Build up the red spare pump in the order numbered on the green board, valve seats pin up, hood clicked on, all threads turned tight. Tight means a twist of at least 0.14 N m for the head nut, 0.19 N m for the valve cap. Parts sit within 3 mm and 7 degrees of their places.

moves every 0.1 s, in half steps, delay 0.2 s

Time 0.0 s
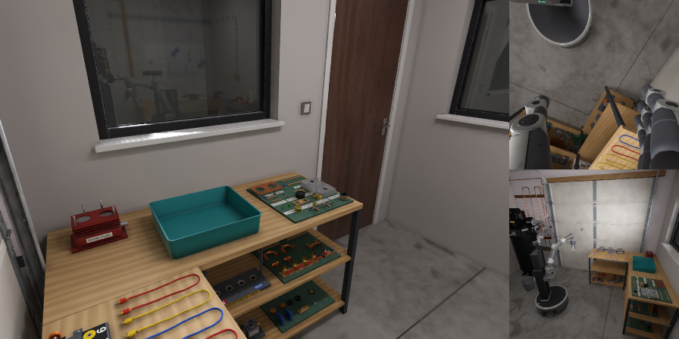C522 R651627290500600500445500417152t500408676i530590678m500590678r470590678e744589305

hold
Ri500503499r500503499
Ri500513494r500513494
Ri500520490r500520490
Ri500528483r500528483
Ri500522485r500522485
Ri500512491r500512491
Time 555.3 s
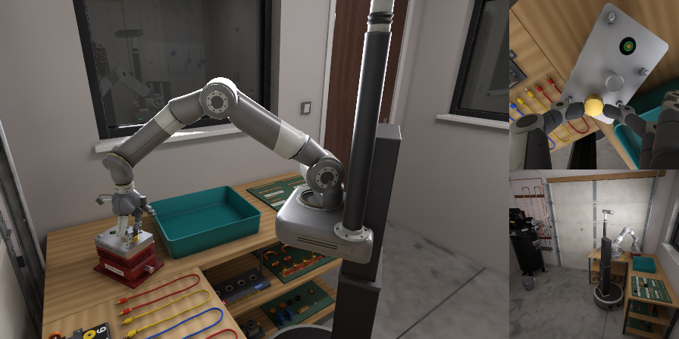C522 R392653469500600500510500599027t500473658i530621660m500523660r470624657e475532460

R501500499500600500500t500518490i500495504m500472484r500492506
R501500499500600500500t500516491i500496503m500474486r500492506
R501500499500600500500t500514492i500496503m500477488r500492505
R500502497501592499500t500510495i500498502m500483492r500495503
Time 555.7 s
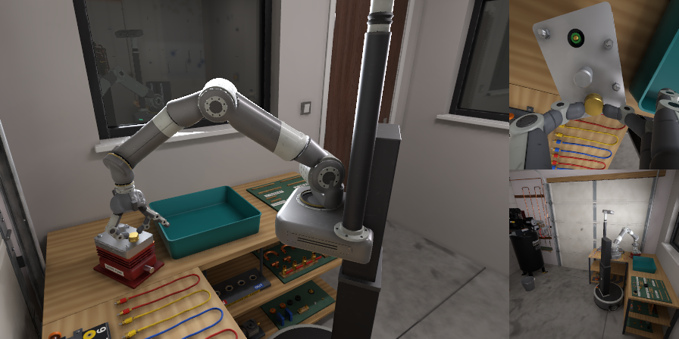C522 R392653469500600500577500564027t500473658i530613667m500523660r470615665e475533454

R499502499501556499500t500504499i500501499m500494498r500501499
R500500500500508500500t500499500i500503498m500501500r500506496
R500502500500456500500t500498500m500502500
R500502500500418500500t500497500m500503500r500503498
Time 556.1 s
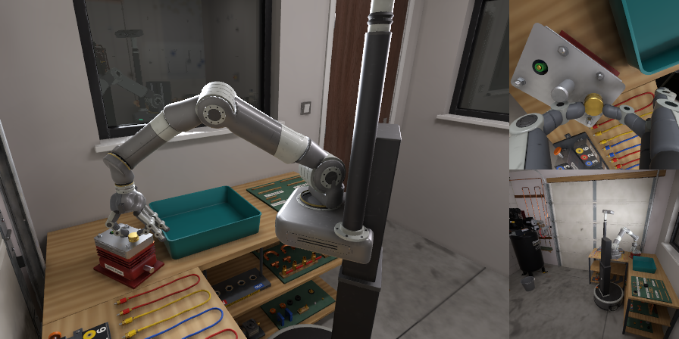C522 R392653469500600500600500505027t500473659i530609670m500523660r470608669e475536447

R500500500500402500500t500497500
R500498503500400500500m500502500
R499498501500402500500t500499500i500506496r500505496
R499500501500402500500t500501500i500507495r500508494
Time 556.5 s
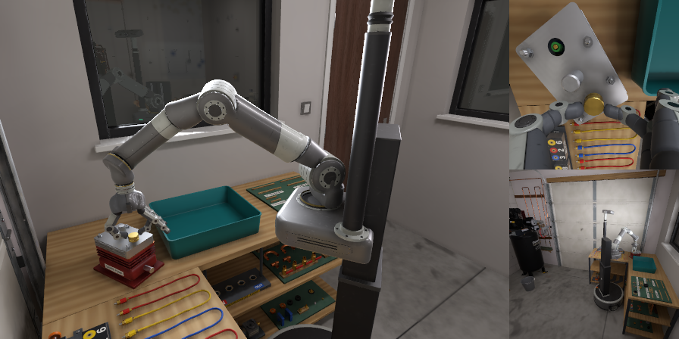C522 R392653469500600500584500554031t500471659i530612667m500526660r470613666e475534452

R500500500500402500500i500510492r500509493
R500500500499408501500t500506500i500509492m500495500r500508494
R500498500499442501500t500506497i500505496m500490496r500502498
R500500500499480499500t500503500i500503497m500497500r500502498
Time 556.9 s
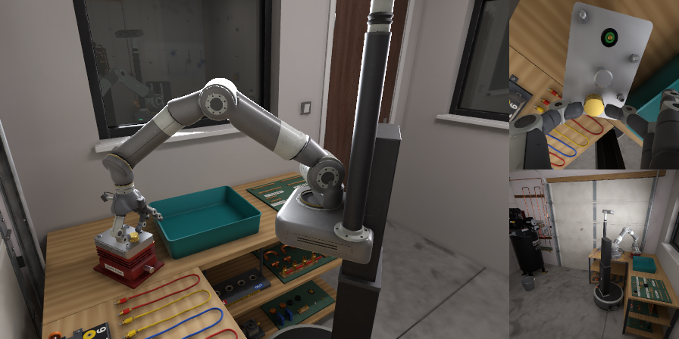C522 R392653469500600501522499597033t500471658i530618663m500527660r470620661e475533459

R500500500t500506496i500499501m500490495r500499500
Rt500513493i500495504m500479488r500499501
Rt500519489i500493506m500470481r500495504
Rt500518490i500492506m500471483r500494505
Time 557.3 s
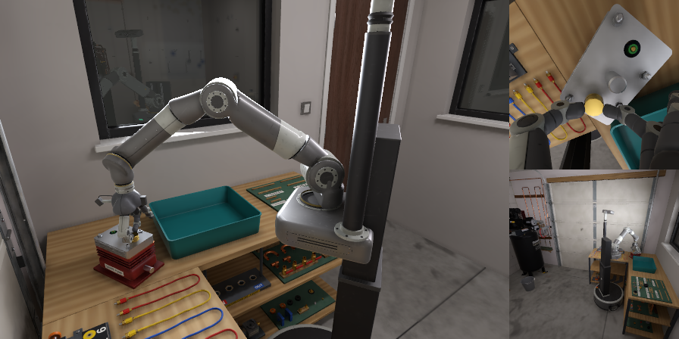C522 R392653469500600500496500600027t500473658i530624658m500524660r470620661e475532462

Ri500492506m500472484r500493505
Rt500516492i500492506m500474486r500493505
R501500501t500514492i500492505m500477487r500494504
Rt500513493i500492505m500479489r500494504
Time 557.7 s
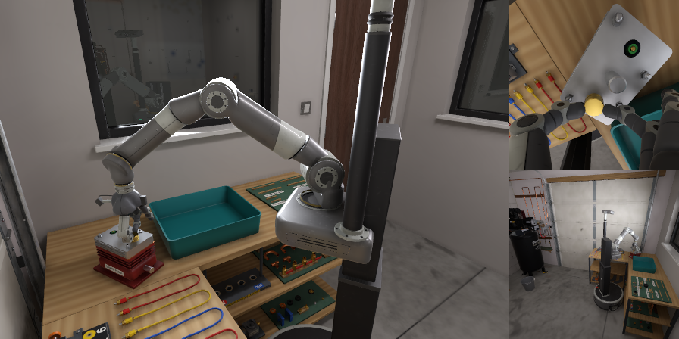C522 R392653469500600500496500600027t500474658i530615665m500524660r470614666e475532462

Rt500511494i500492505m500481491r500495503
Rt500510495i500492505m500483492r500496502
R501500501m500484492r500497502
Rt500509495m500485493r500496502
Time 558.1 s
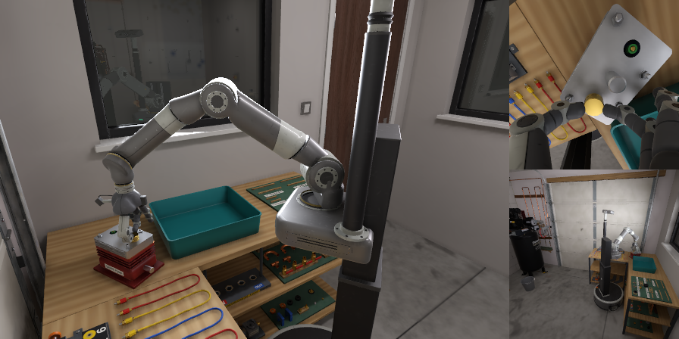C522 R392653469500600500496500600027t500474658i530605671m500524660r470607671e475532462

R501500501501524501500t500508496i500499500m500486494
R501500501500566500500m500487494r500498501
R501500501500592500500i500499500r500498501
R501500501501600499500i500497501r500498501
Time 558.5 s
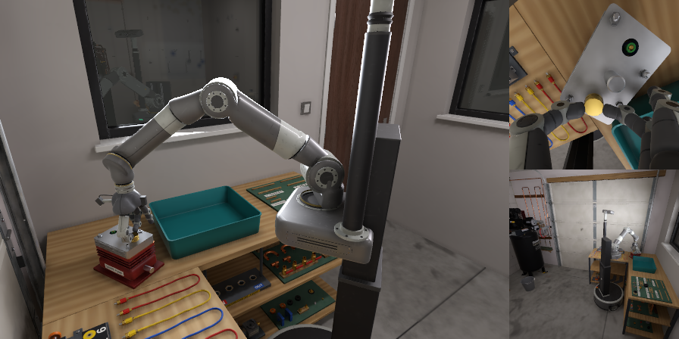C522 R392653469500600500504500600027t500473658i530599675m500524660r470601674e476532461

R503500500501600499500t500508496m500488494e499506472
R503500500500602500500i500496501r500498501
R503500500500600500500
R501500499501600499500
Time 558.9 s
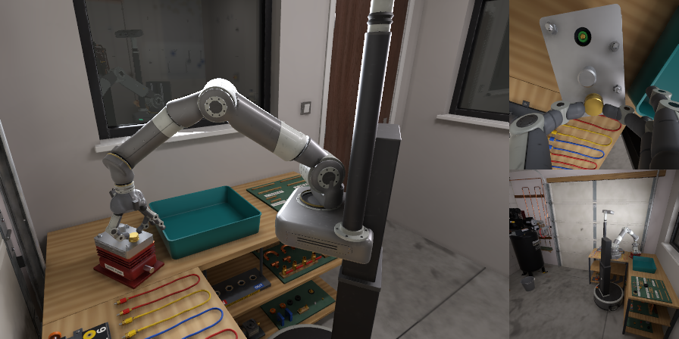C522 R392653469500600500571500571027t500473659i530597675m500524661r470600675e475533454

R500500500501576499500t500504498i500501500m500494497
R500500500500534500500t500500501m500499500r500501500
R500500500500482500500t500498500m500502500
R501500501500434500500t500497500m500503500
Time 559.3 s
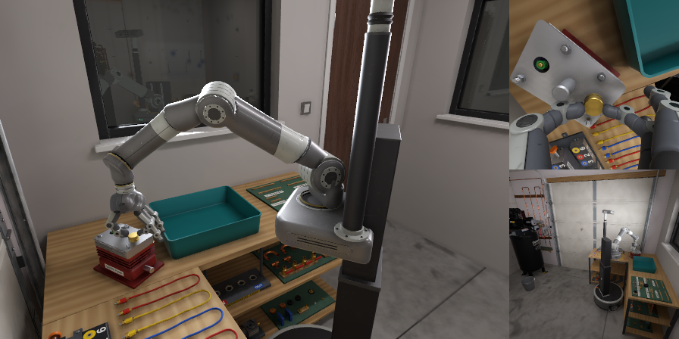C522 R392653469500600500600500508027t500473659i530594676m500523661r470599675e475535447

R500500500500408500500
R500500500500400500500i500507497m500502500r500505497
R499500501500400500500i500517491r500510493
R499500501500402500500t500500499i500520488r500519487
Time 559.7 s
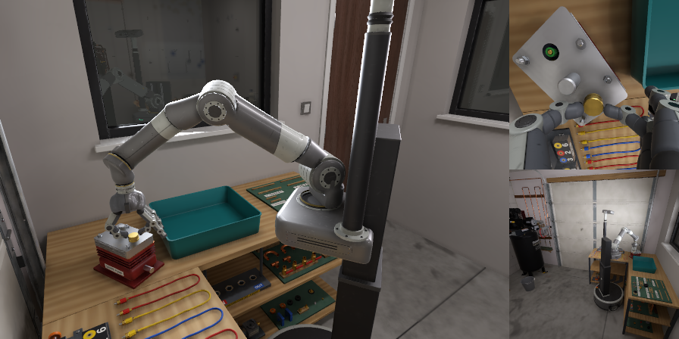C522 R392653469500600500589500546031t500471659i530596676m500526661r470600675e475534451

R500498500499402501500i500519487r500517488
R500498500497402500500t500501500i500512491r500513490
R499500501500424500500t500503499i500509493m500496498r500507494
R499502501500464500500t500510496i500502498m500484492r500502498
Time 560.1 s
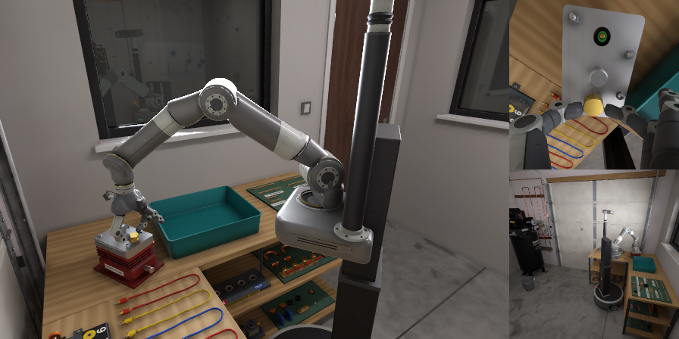C522 R392653469500600500531500595032t500471658i530616665m500527661r470617664e476532459

R503500500500514500500t500502500i500503497m500497499r500503497
R503498500500564500500t500510496i500500499m500485493r500497502
R503500500500594500500t500518491i500498501m500473484r500493506
R503500500500602500500t500523487i500494504m500467478
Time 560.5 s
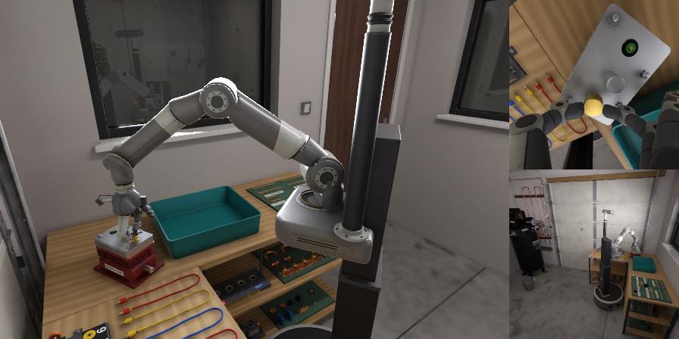C522 R391653469500600500503500600028t500472658i530620661m500523659r470622659e476532461

R503500500500602500500t500521488i500494504m500468480r500492506
R501500499501600499500i500496503m500469481r500492506e498508470
R501500499501600499500t500519490i500499501m500472484r500492505
R501500499500600500500t500517491m500476486r500492505
